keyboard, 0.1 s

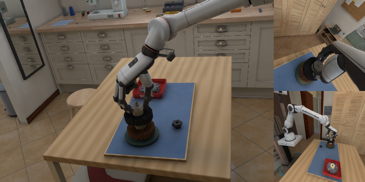R -76 536 839, 1 100 1, -97 1 -23, 45, tips 22 35 176, 34 101 178, 9 101 178, -15 61 79, -31 59 73. Camera 1558, -7 49 87, 99 14 0

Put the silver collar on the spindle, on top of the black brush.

> a1 r1 z3 thumb 0 -3 0 middle 0 1 0 ring 0 -2 2 little -1 0 2
